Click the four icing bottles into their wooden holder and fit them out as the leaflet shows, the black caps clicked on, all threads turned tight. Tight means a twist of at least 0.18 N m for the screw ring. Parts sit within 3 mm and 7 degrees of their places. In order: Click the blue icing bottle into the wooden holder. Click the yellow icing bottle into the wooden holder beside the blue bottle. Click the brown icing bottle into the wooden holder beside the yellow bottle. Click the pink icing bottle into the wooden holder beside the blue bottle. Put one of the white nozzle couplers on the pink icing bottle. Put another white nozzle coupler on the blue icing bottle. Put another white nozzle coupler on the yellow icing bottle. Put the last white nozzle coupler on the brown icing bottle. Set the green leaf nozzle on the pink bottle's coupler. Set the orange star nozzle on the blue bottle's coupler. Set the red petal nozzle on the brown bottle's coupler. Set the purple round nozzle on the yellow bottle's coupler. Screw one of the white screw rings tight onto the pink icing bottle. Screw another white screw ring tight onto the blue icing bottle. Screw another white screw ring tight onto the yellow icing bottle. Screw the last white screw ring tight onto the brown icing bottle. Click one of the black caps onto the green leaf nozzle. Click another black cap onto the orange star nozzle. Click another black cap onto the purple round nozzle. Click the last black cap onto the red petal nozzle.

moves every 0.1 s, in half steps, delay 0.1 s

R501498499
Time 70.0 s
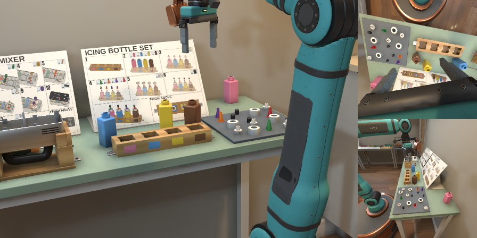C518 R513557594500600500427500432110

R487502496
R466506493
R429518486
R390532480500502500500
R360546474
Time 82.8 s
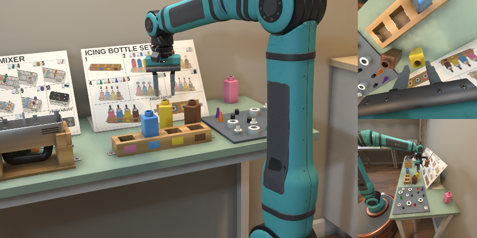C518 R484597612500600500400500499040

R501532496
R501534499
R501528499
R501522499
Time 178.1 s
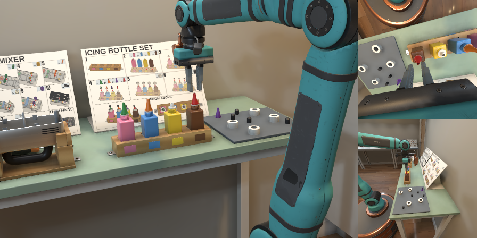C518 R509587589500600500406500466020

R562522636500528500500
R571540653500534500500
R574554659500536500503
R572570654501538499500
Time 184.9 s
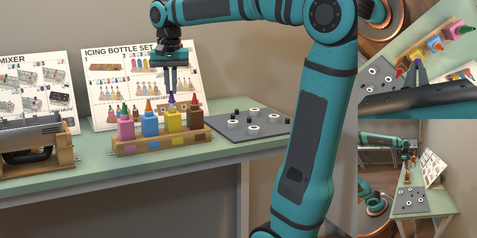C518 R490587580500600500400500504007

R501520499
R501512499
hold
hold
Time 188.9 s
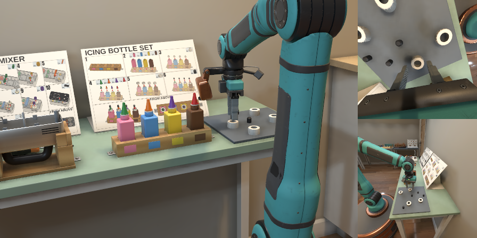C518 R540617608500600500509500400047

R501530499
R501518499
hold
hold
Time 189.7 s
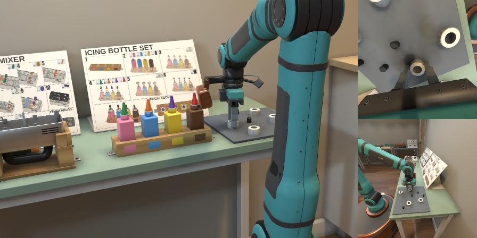C518 R540623607500600500509500400035

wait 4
R499474499500496500500
R491448497500490500500
R467408491500468500500
R440384482500446500500
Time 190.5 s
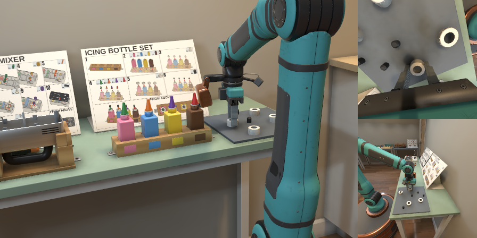C518 R539619607500600500512500401035

R406374472500420500500
R380378465500404500500
R358392459499392501500
R347406453499388501500
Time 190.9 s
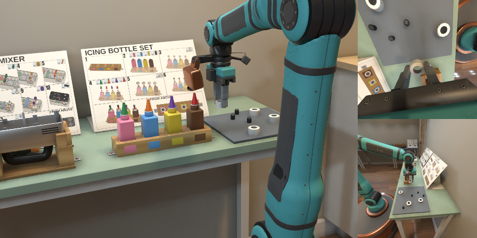C518 R527602604501600500545500411035

R340418449499386501500
R337428444499386501500
R334438441499386501500
R333446435499386501500
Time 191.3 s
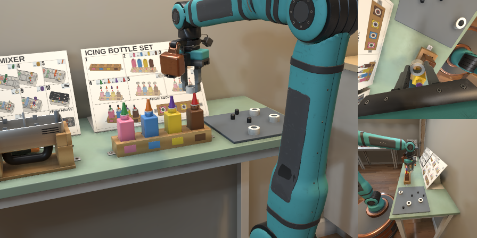C518 R503588597501600501589500454035

R333454430499386501500
R334460423499388501500
R342472411497390500500
R356484402497396500500
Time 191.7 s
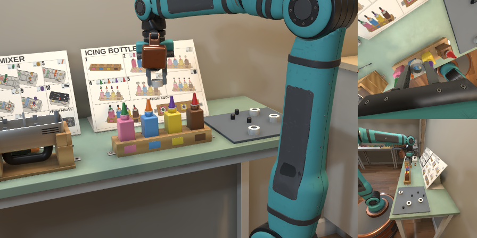C518 R473580585501600501598499522035

R394500399497414500500
R434512406499436501500
R472522433
R490526464499482501500
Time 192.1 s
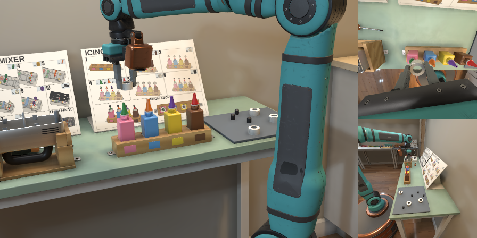C518 R457579572502600500580499561035

R498528487499494501500
R500524497
R501518499
R503512497
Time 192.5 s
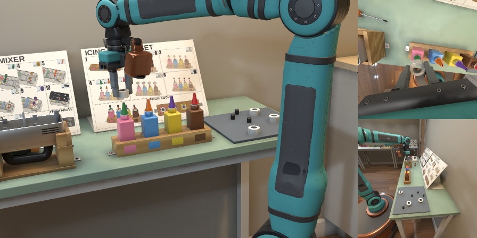C518 R455584568501600500575500567035

hold
R501502499
hold
hold
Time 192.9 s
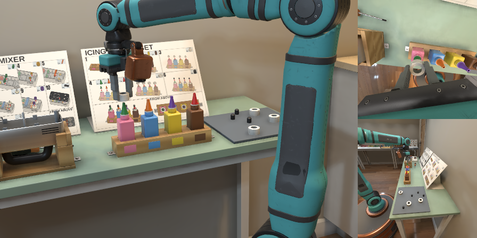C518 R455586567501600500575500567035

R501510501
R501524501
R501538501
R501542499
R501540499
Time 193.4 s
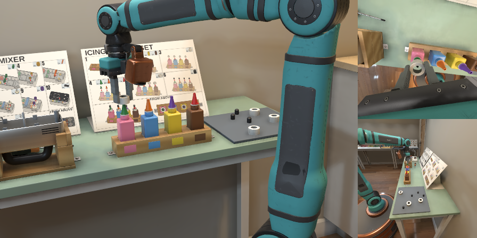C518 R455590568501600500575500567035

R501532499
R501524499
R501518499
R501514499
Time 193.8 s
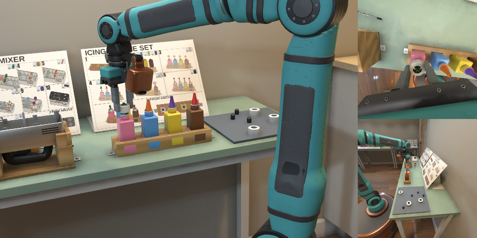C518 R455595568501600500575500567035

R501510499
R503508500
R503506500
hold
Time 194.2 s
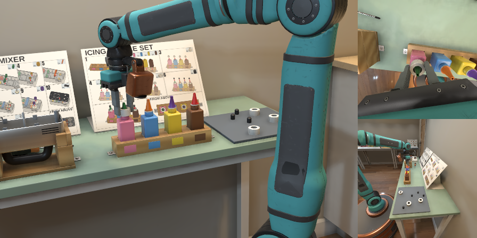C518 R455597568501600500575500567035

hold
R501502499500526500500
R501502499500556500500
R501502499500594500500
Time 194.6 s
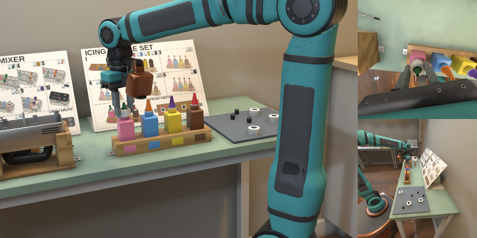C518 R455597568500600500581500558035

R501502499500622500500
R501502499500638500500
R501502499500646500500
R501502499500648500500
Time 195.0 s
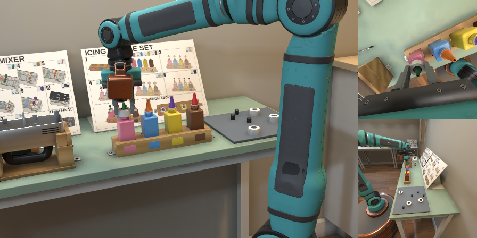C518 R456597568500600500600500503035

R501502499500650500500
R501502499500650500500
R500502497500650500500
R500502497500650500500
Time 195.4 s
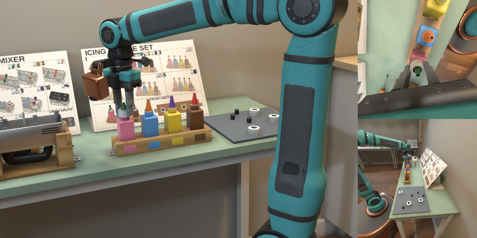C518 R456597568500600500563500422035

R499502499500650500500
R499502499500650500500
R499502499500648500500
R499502499500648500500
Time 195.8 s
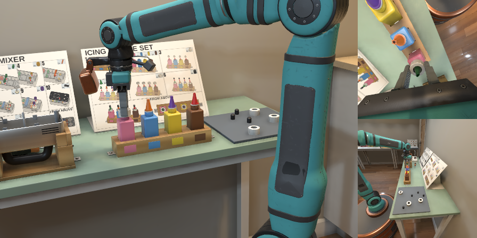C518 R456598568500600500496500400035

R499500499500648500500
R500500500500650500500
R500500500500650500500
R500500500500650500500
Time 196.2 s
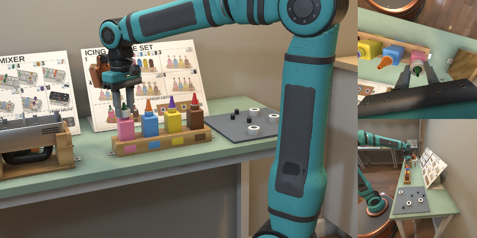C518 R456598568500600500425500434035

R500500500500650500500
R500500500500650500500
R500500500500650500500
R500500500501648499500
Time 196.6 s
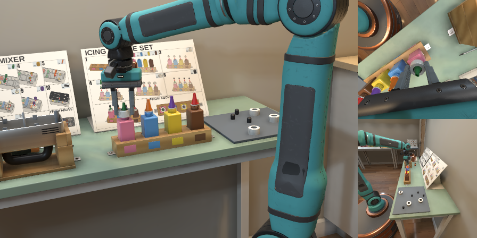C518 R456598567500600500401500511035

R500500500501648499500
R500500500500648500500
R501500501500650500500
R501500501500650500500
